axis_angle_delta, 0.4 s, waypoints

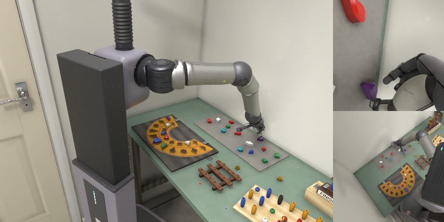R 569 -396 797, 21 -42 -88, 90 44 0, 16, tips 12 19 104, 13 59 105, 5 36 62, -8 34 55. Base. Camera -570 -684 1527, 69 54 -49, 62 -78 1

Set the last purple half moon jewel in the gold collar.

position: 0.1 -0.1 -1.6; rotation: 0.13 0.19 -0.97 0.8; gripper: 0.9; thumb: 0.1 0.5 0.0; index: 0.0 -0.5 0.0; middle: 0.0 0.0 0.0; ring: 0.0 0.0 0.0
base: 0.0 0.0 0.0
